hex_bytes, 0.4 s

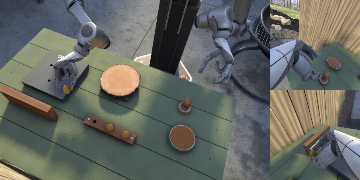R -245 672 428, 3 69 -72, -100 1 -4, 8, tips 16 34 133, 17 69 135, 7 48 68, -11 46 60. L 318 617 465, -52 70 -49, -69 0 73, 52, tips 13 -17 134, 26 -85 136, 7 -85 135, -11 -43 71. Base. Camera 791, 4 85 53, 100 -4 0

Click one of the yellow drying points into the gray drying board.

5EAB395DA6897F895DFFF800800800800800800800800800800800800802804801800800800809800800800800800800800800800800800800800800800
